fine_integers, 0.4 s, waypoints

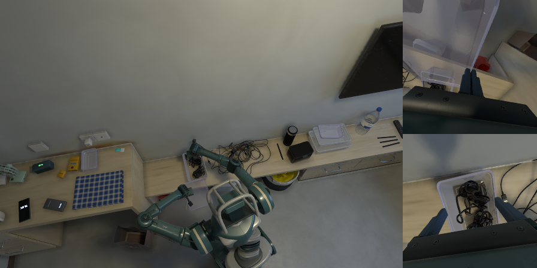R 634 -63 121, 18 1 -98, -29 -96 -6, 110. L 375 146 192, 14 -4 -99, 24 97 0, 1. Base. Camera -224 236 1998, 46 -21 -86, -51 -86 -7
63362,-6320,12106,-30563,4601,-2723,11000,37495,14610,19197,3681,29711,-307,132,0,0,0

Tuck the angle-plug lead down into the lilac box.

63406,-6489,10281,-30564,4591,-2725,11000,37492,14607,19209,3680,29713,-322,35,10,-5,1
